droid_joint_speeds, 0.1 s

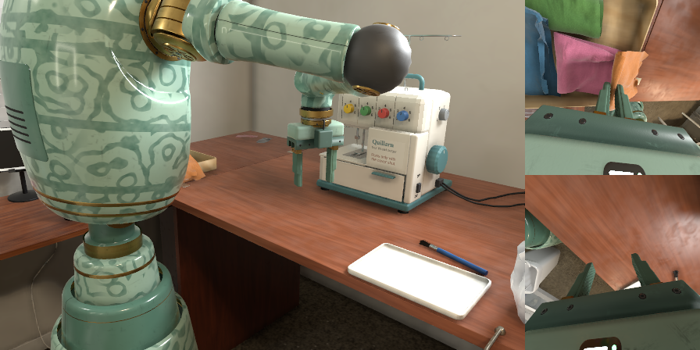R joints 70 74 -83 135 100 -98 24, 332 -301 124, 1 -1 -100, 92 -38 1, 66. L joints 80 81 -103 134 93 -65 -107, 307 270 98, 1 -31 -95, 4 -95 31, 10. Torso joints 317. Base. Camera -355 -870 416, 65 69 -31, 73 -68 0

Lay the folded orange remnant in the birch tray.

[0.00, 0.00, 0.00, 0.01, 0.00, 0.00, 0.01, 0.40, -0.01, 0.05, 0.00, 0.01, 0.00, 0.02, -0.06, 0.93, 0.000, 0.000, 0.000, 0.00]
